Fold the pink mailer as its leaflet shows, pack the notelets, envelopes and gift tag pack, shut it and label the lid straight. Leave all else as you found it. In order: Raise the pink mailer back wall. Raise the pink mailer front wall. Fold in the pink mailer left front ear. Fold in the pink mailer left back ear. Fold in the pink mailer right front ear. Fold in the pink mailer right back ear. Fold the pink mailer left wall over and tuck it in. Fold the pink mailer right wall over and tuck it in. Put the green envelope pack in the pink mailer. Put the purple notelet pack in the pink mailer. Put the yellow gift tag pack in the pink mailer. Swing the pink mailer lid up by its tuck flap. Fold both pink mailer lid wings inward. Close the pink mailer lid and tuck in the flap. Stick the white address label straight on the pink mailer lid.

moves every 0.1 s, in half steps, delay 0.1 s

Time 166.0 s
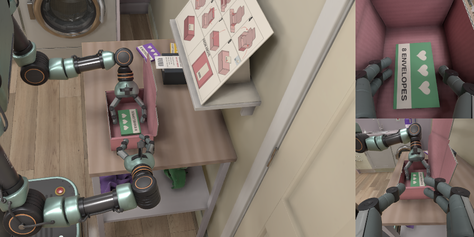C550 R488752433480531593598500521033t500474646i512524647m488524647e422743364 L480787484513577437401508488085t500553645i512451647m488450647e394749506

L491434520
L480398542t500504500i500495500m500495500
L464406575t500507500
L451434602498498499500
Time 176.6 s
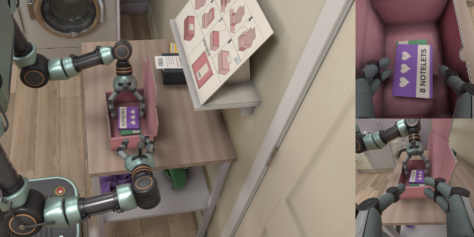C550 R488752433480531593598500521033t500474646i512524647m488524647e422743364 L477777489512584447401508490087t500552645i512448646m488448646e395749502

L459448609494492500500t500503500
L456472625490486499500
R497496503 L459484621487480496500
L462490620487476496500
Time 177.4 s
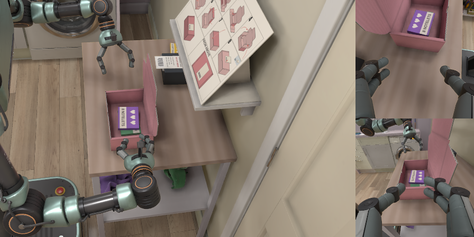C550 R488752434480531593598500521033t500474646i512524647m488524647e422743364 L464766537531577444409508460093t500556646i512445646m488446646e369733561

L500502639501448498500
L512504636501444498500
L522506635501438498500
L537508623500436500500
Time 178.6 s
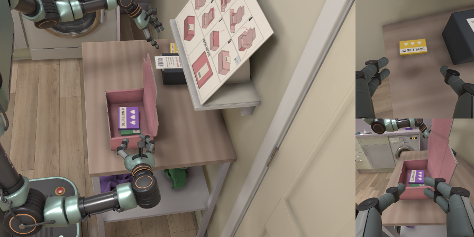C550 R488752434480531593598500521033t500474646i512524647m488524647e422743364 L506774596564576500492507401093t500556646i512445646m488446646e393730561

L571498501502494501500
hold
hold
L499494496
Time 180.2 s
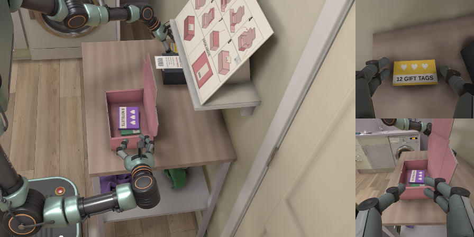C550 R488752433480531593598500521033t500474646i512524647m488524647e422743364 L524787595565576504496509400090t500555645i512448646m488448647e422719551

Li500506500m500505500
Lt500495500i500501500
Lt500501500i500502500m500502500
Lt500497501i500505500m500506500
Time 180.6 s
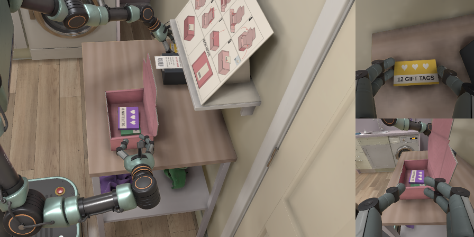C550 R488752433480531593598500521033t500474646i512524647m488524647e422743364 L524787595565576504495509400077t500549645i512457646m488454647e422719551

Lt500494501i500506500m500507500
L494506500
Lt500489500i500508500m500509500
Lm500510500
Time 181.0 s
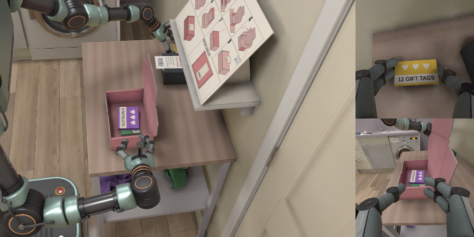C550 R488752433480531593598500521033t500474646i512524647m488524647e422743364 L524787595565576504496509400073t500549646i512462646m488456647e422719551

hold
Lt500489499i500504499m500511499
Lt500489500
L496500501t500490500i500501500
L495482503501502503500t500492500i500499500m500510499
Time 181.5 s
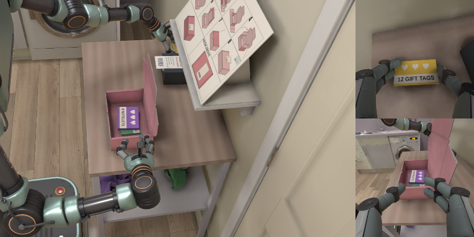C550 R488752433480531593598500521033t500474646i512524647m488524647e422743364 L524787595565576504496509400068t500548645i512469646m488456647e422719551

L495464503499502504500t500493500i500498500
L496450501t500494500i500498500m500510499
L497454497
L497468497t500493500m500511499
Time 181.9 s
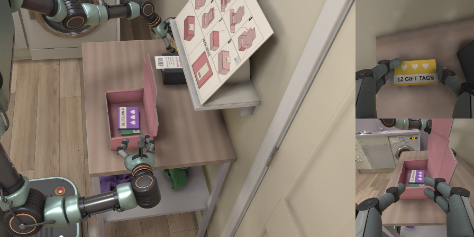C550 R488752434480531593598500521033t500474646i512524647m488524647e422743364 L523782596564577503495508400069t500548645i512468646m488456647e419721552

Lt500491500i500501500m500512499
hold
hold
hold
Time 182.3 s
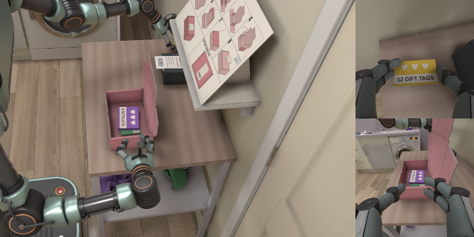C550 R488752434480531593598500521033t500474646i512524647m488524647e422743364 L523779595564577503495508400068t500547645i512468646m488456647e418722553

Lt500492500m500511500
R497498497 L499496497t500493500
L499496497i500499500
hold
Lm500512499
hold
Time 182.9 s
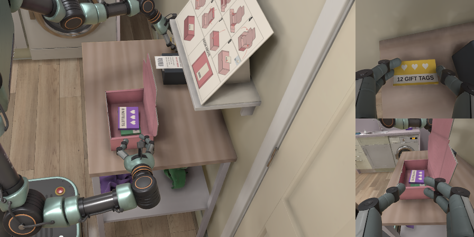C550 R488752433480531593598500521033t500474646i512524647m488524647e421743364 L523778595564577503495508400069t500547645i512468646m488455647e418721553

L496496499t500491500i500501500m500513499
L476492497501502498500
L445486495
L423484492500504500500t500492500m500512499
L409478488500506500500
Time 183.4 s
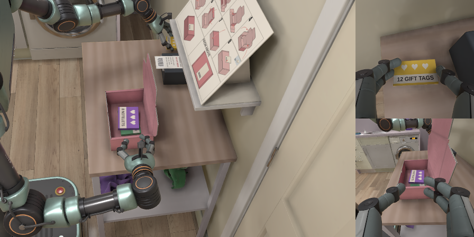C550 R488752433480531593598500521033t500474646i512524647m488524647e421743364 L516777595564577503494509401068t500547645i512468646m488455647e411726554

L392476483500512500500t500493500m500511499
L396478459498522499500
L414480429498534499500i500499500
L440484405500544500500
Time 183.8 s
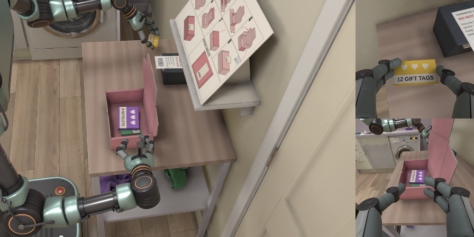C550 R487752433480531593598500521033t500474646i512524647m488524647e422743364 L496773588564577495482509402068t500547645i512468646m488455647e386731562

L457486390500550500500
L467488385497552501500
L467488385498552499500
L455486391498554499500t500492500i500501500m500513499
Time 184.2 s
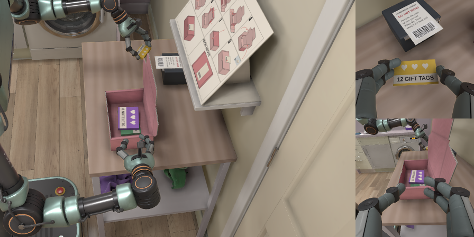C550 R488752433480531593598500521033t500474646i512524647m488524647e422743364 L487770565558577474450508414068t500547645i512468646m488455647e375731563

L436484404500556500500
L425482413500558500500
L417482417498560499500m500512499
L435484412498558499500
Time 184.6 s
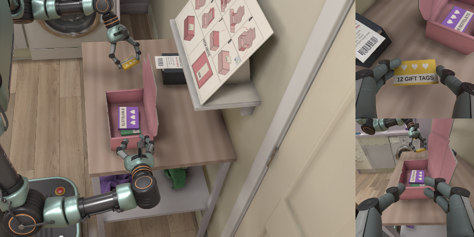C550 R488752433480531593598500521033t500474646i512524647m488524647e422743364 L473768545544577453420509440068t500547645i512468646m488456647e369731563

L463488398498556499500
L496494386500548500500t500493500m500511499
L518502382499538502500i500499501
L530504379499528502500
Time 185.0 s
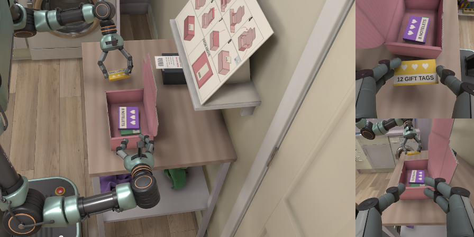C550 R488752434480531593598500521033t500474646i512524647m488524647e422743364 L466766523524577440404509473068t500547645i512468646m488455647e373738554

L531506382500522500500i500499500
L533504382500516500500t500494500
L535504383500510500500
L534520400
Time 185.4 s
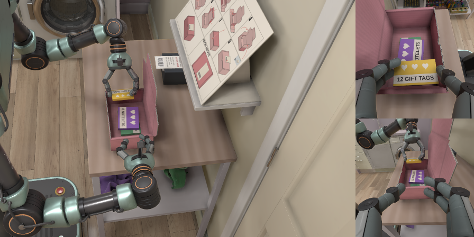C550 R488752433480531593598500521033t500474646i512524647m488524647e422743364 L473768498514577437401508487069t500547645i512468646m488456647e389749525

L527548427t500492500i500501500m500512500
L517560459
L504554487
L497538501t500496500m500506500
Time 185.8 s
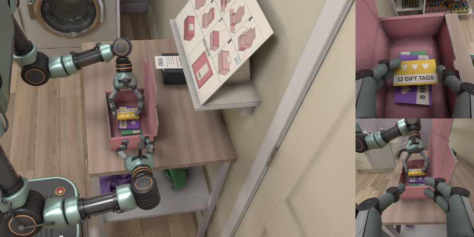C550 R488752433480531593598500521033t500474646i512524647m488524647e422743364 L479777484513577437401508489068t500547646i512468646m488456647e394749505

R497498501 Lt500501500i500499500m500500499
L497502501t500502500i500497500m500498500
Lt500503500i500496500m500497500
Lt500504500i500495500m500496500
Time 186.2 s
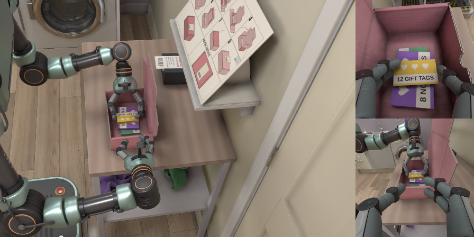C550 R488752433480531593598500521033t500474646i512524647m488524647e422743364 L478781485514577437401508488072t500549645i512467646m488454647e393749505

Lt500508500i500486500m500493500
Lt500504500i500483501m500496500
Lt500501500
Lt500498500
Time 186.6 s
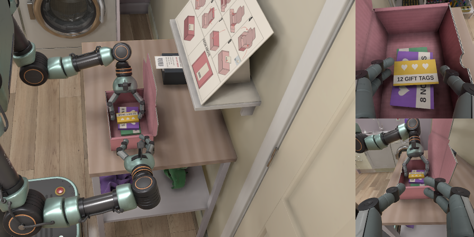C550 R488752433480531593598500521033t500474646i512524647m488524647e422743364 L478781485514577437401508488087t500555646i512453647m488448647e393749505

hold
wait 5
L499500502
R497498501
hold
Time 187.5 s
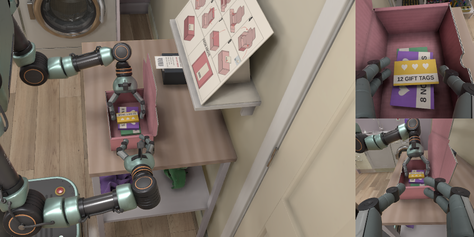C550 R488752433480531593598500521033t500474646i512524647m488524647e422743364 L478781485514577437401508488088t500553646i512448647m488448647e393749505

hold
R499494502t500502500i500498500m500498500 L496492505
R501472504t500506500i500494500m500494500 L485456527
R504450508502500501500 L475420553t500494500i500503500m500503500
R507440513t500503499i500497499m500497499 L469414585493498502500t500486500i500511500m500511500
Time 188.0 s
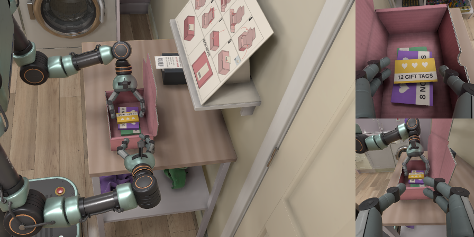C550 R488750433480531593598500521029t500476646i512522647m488522647e422742364 L478778487514577437401508488088t500553646i512448647m488448647e393749508

R511440518504500501500t500507498i500495498m500494498 L466428607484496503500t500488500m500511500
R516446524t500501500i500499500m500499500 L469442612471492505500t500492500i500511500m500511500
R517452526504502499500 L472442607460490506500i500511500m500512500
R521460532 L482424595453490502500t500497500i500512500m500512500
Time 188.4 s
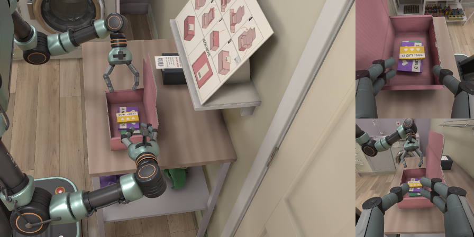C550 R491739437480529594598500521017t500483645i512517646m488516646e427741365 L471762506515570431401505485065t500541646i512459647m488459647e388746535

R528470538502500501500 L498400573449494494500t500492500i500512500m500512500
R534478544 L525390554450498493500t500488500i500513500m500513500
R535484547502500501500 L554394540454500492500t500488500i500513500m500513500
R537490548 L586420508464500493500t500488500i500506500m500506500
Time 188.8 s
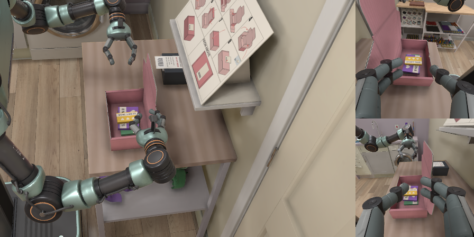C550 R497732445480527594598500521020t500481646i512518647m488518647e434741375 L471743522518543412402500480044t500534646i512472647m488472647e384734558

R537494548501502503500 L607450473478500497500
R523496533 L581478463490500499500t500496499i500505499m500504499
L536490478t500496500i500503500m500503500
R496496499501500498500 Lt500497499i500504499m500503499
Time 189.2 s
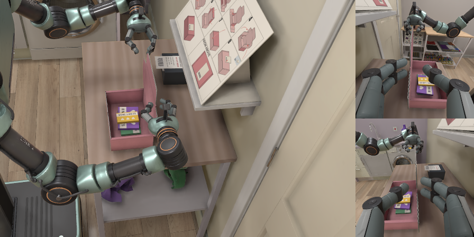C550 R504731455480526594598502520020t500481646i512518647m488518647e441739386 L490731520518526405402499481026t500523646i512479647m488479647e405732550

Lt500499500i500501500m500501500
Lt500498500
hold
hold
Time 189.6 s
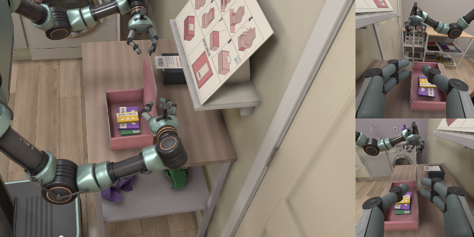C550 R504730455480526595598501520020t500481646i512518647m488518647e441739386 L490731520519526405402499480021t500520645i512482647m488482646e405732550

hold
R499498496 L499498497
hold
hold
